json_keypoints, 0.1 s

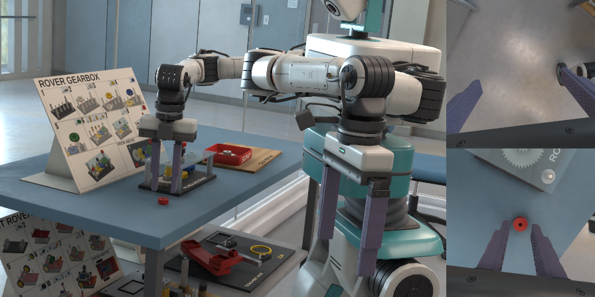R 469 -111 896, 1 0 -100, -93 37 -1, 34. L 314 517 994, 0 0 -100, 0 -100 0, 128. Base. Camera 756 1340 1351, -27 -93 -23, -96 26 8
{"right": {"points": [468.1, -110.9, 1016.0, 494.0, -121.2, 896.2, 443.8, -101.1, 895.8]}, "left": {"points": [313.5, 516.7, 1114.0, 313.5, 442.6, 994.0, 313.6, 590.6, 994.0]}, "base": [0.0, 0.0, 0.000]}

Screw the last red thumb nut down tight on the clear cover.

{"right": {"points": [468.2, -110.9, 994.0, 494.0, -121.3, 874.2, 443.8, -101.1, 873.9]}, "left": {"points": [313.7, 516.5, 1114.0, 313.7, 442.6, 994.0, 313.7, 590.6, 994.0]}, "base": [-0.2, 0.0, 0.000]}
